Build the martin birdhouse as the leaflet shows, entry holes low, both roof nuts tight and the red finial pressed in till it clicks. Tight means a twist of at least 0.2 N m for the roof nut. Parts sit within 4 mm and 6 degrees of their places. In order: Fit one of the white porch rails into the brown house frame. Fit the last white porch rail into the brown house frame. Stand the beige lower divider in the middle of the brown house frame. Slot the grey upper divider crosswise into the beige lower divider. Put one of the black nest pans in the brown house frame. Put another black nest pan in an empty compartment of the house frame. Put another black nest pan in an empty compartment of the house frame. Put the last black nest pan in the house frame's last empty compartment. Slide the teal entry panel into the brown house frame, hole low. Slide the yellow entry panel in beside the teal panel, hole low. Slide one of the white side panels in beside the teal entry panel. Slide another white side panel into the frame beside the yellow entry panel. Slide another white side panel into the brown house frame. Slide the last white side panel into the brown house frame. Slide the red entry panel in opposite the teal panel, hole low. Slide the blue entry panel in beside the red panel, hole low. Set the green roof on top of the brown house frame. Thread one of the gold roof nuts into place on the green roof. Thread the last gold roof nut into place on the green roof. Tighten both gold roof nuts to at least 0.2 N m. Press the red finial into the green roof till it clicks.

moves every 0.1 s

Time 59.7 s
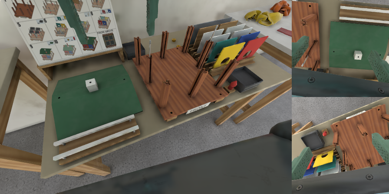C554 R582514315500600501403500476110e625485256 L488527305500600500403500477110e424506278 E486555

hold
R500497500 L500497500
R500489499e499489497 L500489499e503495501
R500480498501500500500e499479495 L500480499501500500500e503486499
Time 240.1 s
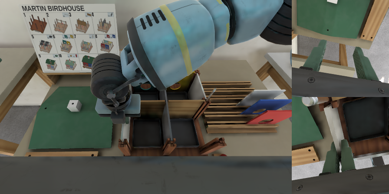C555 R484598294500600501600500499006e553511298 L398553312500600500501500400050e360522249 E500556

R499519499e496510503
R500509499e498504501
R500502499
hold
hold
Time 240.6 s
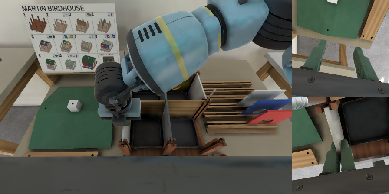C555 R483602294500600501600500499006e552513299 L398553312500600500501500400050e360522249 E500556

R500500499500500500525
hold
hold
hold
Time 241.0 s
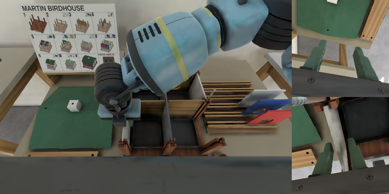C555 R483602294500600501600500499028e551513299 L398553312500600500501500400050e360522249 E500556

R499498501
R500491501
R500482500
R500476500
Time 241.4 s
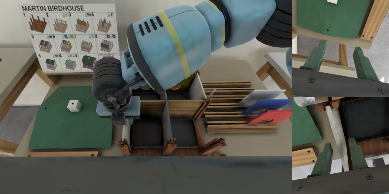C555 R483598294500600501600500499031e552511298 L398553312500600500501500400050e360522249 E500556

R500475501
R501477500
R500480500
R500489500
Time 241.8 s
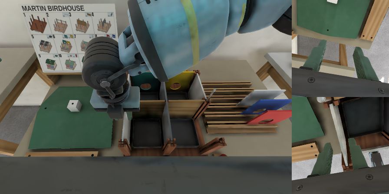C555 R483587294500600501600500499031e555506297 L398553312500600500501500400050e360522249 E500556

hold
hold
hold
B498496500
B494490500
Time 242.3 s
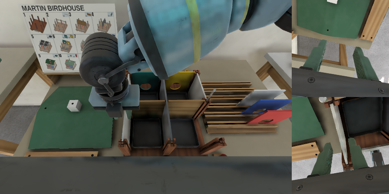C555 R483587294500600501600500499031e555506296 L398553312500600500501500400050e361522249 E500556

B490484500
B487478500
B485473500
B483470500
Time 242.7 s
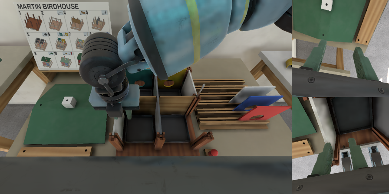C555 R483587294500600501600500499031e555506297 L398553312500600500501500400050e360522249 E500556

B481468500
B480467500
B481467500
B482469500
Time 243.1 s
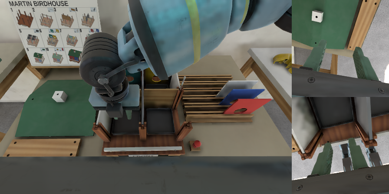C555 R483587294500600501600500499031e555506297 L398553312500600500501500400050e360522250 E500556

R500500501 B484472500
B487477500
B490483500
B493488500
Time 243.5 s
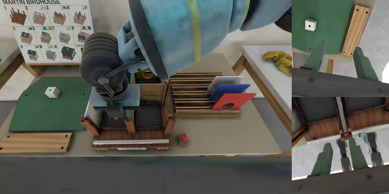C555 R483586294500600501600500499031e555506296 L398553312499600500501500400050e360522249 E500556

hold
hold
hold
hold
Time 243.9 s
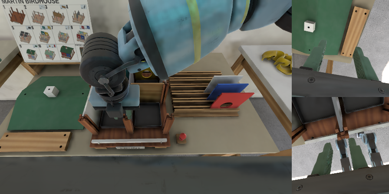C555 R483587294500600501600500499031e555506296 L398553312500600500501500400050e360522249 E500556

hold
hold
hold
hold
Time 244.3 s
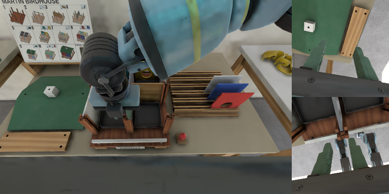C555 R483587294500600501600500499031e555506297 L398553312500600500501500400050e360522249 E500556

R507495504500497500500
R517491508500494500500
R529493514500489500500
R538498520500485500500
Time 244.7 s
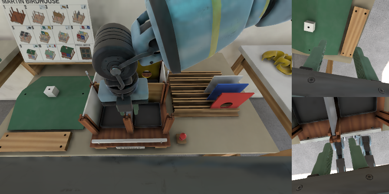C555 R489584296500600501600500506031e563505297 L398553312500600500501500400050e360522249 E500556

R543501523500483500500
R545500523500482500500
R545500522500482499500
R545500523500483499500
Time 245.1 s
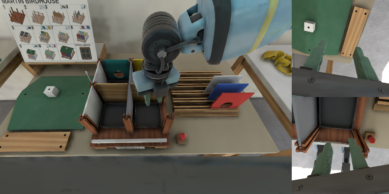C555 R510584307499600501594500535031e583509296 L398553312500600500501500400050e360522249 E500556

R544500523500483500500e540506489
R545500523501482500500e537505487
R545500523501482499500
R545500523500482499500
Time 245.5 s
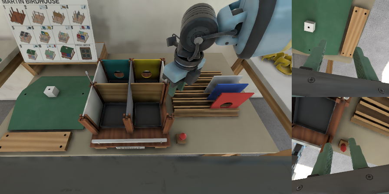C555 R528584315499600501583500556031e600513290 L398553312500600500501500400050e360522249 E500556

R545501523500482499500
R545500523500482499500
R545500523500483499500
R544500523500483500500e521507486
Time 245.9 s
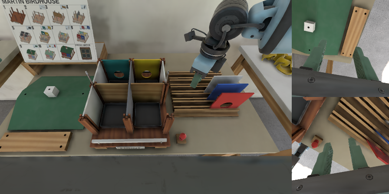C555 R548584325500600500565500576031e613518284 L398553312500600500501500400050e360522249 E500556

R545500523500482500500e520505485
R545500522500482499500
R545500523500482499500
R544500523500482500500
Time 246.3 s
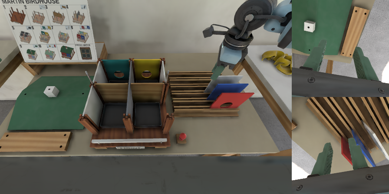C555 R571584336499600500539501592031e620521278 L398553312500600500501500400050e360522249 E500556

R544500523501482500500
R544500521501482499500
R534500516500482499500
R524501513500483499500
